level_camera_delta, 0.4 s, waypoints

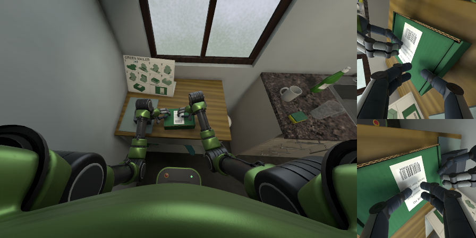R 19 767 439, -61 79 10, -78 -62 11, 17, tips 0 -18 145, 12 16 146, -12 16 146. L -85 767 440, 70 65 30, -60 76 -25, 18, tips 0 17 145, 12 -18 147, -12 -18 147. Base. Camera 864, 0 88 47, 100 0 0

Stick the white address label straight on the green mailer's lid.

R500505455500500503506t500493502i500500500m500500500 L500511500500499498527t500527504i500499500m500500500 B499499500
